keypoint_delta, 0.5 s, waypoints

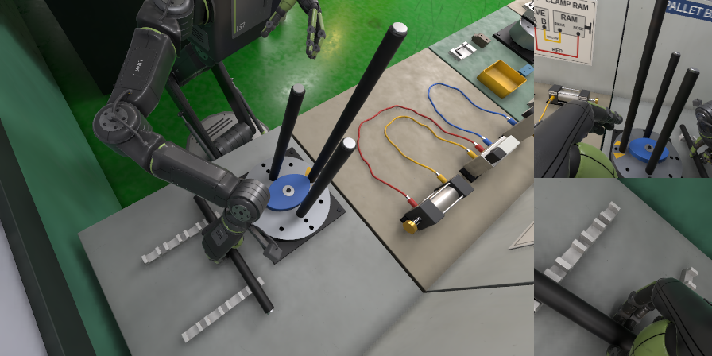R -19 691 132, 20 97 11, -80 23 -56, 19, tips 15 30 124, 23 64 125, 6 64 125, -10 40 64, -21 39 58. L 89 406 537, -35 65 -67, -83 12 54, 96, tips 15 12 123, 21 -106 124, 4 -106 125, -13 -107 122, -28 -104 102. Base. Camera 721, 9 90 43, 99 -10 0

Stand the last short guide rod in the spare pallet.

R501489499487503492512496509t502522492i498487496m500487495r500500494l501500495 L500500500 B500500500
